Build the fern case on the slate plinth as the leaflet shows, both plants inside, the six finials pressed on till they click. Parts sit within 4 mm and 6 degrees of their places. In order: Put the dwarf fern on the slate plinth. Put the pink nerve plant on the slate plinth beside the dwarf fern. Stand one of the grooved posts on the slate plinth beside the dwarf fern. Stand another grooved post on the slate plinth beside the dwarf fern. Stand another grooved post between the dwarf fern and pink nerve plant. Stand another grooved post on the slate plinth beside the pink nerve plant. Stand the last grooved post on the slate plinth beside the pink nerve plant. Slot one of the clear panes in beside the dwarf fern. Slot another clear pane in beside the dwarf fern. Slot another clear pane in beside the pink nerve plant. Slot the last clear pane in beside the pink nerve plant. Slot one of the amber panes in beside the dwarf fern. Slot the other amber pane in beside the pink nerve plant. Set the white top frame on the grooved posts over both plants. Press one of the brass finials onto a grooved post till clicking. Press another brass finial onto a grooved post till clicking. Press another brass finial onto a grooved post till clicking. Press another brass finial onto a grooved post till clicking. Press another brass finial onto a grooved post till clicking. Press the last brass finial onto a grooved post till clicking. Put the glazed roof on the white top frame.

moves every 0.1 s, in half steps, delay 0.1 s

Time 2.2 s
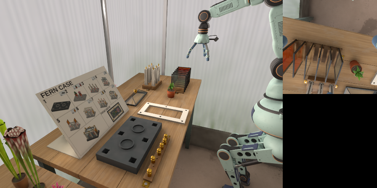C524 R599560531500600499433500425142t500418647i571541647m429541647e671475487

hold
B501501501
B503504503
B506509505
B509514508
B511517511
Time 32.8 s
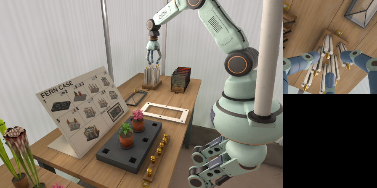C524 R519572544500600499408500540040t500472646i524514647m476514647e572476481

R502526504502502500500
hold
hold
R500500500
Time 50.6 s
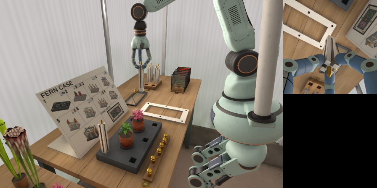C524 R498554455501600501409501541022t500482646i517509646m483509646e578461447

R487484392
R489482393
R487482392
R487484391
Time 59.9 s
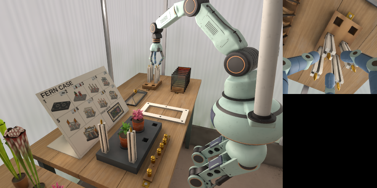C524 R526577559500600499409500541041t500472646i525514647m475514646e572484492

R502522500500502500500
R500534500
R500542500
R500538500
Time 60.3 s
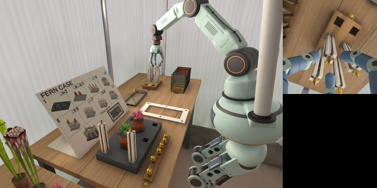C524 R526581559500600499409500541041t500472646i525514647m475514646e571485493

R500526498
R500514498
hold
hold
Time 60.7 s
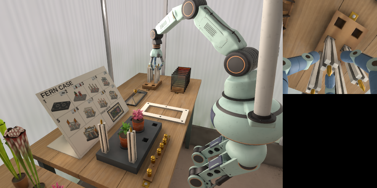C524 R526587559500600499409500541041t500472646i525514647m475514646e570487494

Rt500505500i495497500m505497500
Rt500510500m509495500
Rt500506500
Rt500504500i495497500m504497500
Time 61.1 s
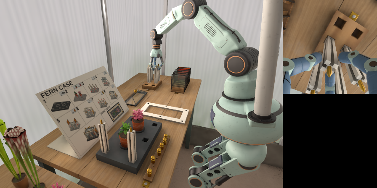C524 R526587559500600499409500541029t500479646i521512647m481511647e570487494

Ri497498500m500499500
Rt500503499i495497498m504498498
R500496500t500505498i493496496m507497497
R500482500
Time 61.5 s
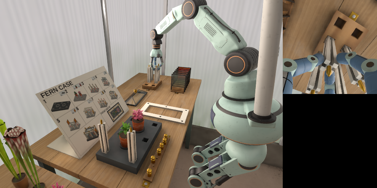C524 R526587559500600499409500541024t500481646i518510647m483509646e570487494

R500468502t500505498m507497497
R500462500
R500462500i494497498
R500476500
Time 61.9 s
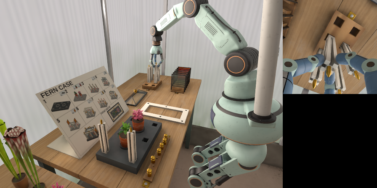C524 R526580559500600499409500541022t500482646i518510646m484509646e571485493

hold
hold
R498482496
R497464488
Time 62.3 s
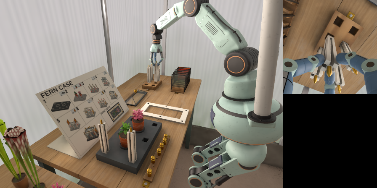C524 R526578559500600499409500541022t500482646i518510646m484509646e572484492

R487458461
R476462432
R468474409
R466492403
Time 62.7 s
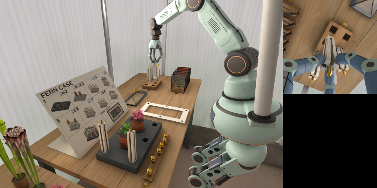C524 R522569548499600500409500541022t500482646i518510646m484509646e573478485

R464498401
R464498401
R465498397
R466498401
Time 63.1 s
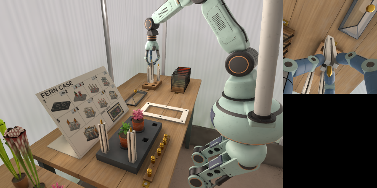C524 R514569523500600500409500541022t500482646i518510646m484509646e573470470

R465498399
R464498403
R464498401498502500500
R465498397
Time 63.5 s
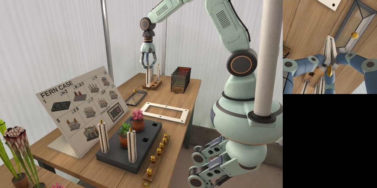C524 R508568504500600500409500542022t500482646i518510646m484509646e574467463

R465498399
R465498399
R465498399
R464498401
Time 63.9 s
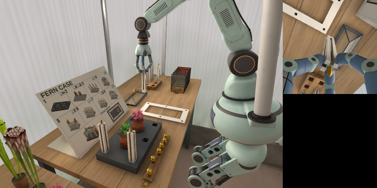C524 R500568478500600500409500542022t500482646i518510646m484509646e573465454

R464498401
R467500399
R466500401
R465498399
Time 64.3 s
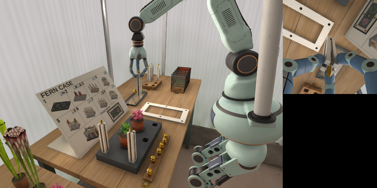C524 R493568459501600500409500542022t500482646i518510646m484509646e570465449

R465498399
R466498401
R465498399
R465498399498500500500
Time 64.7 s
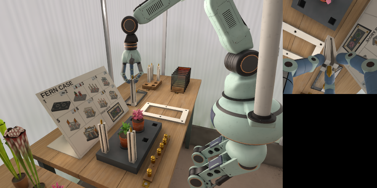C524 R486567436501600500409500542022t500482646i518510646m484509646e565468443

R464498401
R466500401
R465502399
R466508403i493498497m506497498
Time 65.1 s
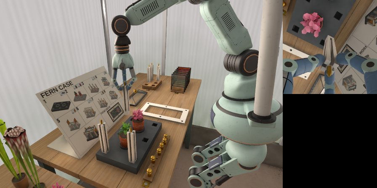C524 R479567414501600500409501542022t500482646i518510646m484509646e558473434

R474532426
R482556450
R492556477
R499542494
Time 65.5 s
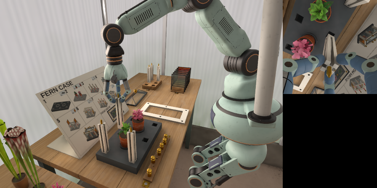C524 R474576399501600500409501542022t500482646i517511646m483509646e551480426

R500520500500502500500
hold
R500500500
hold
R500500502
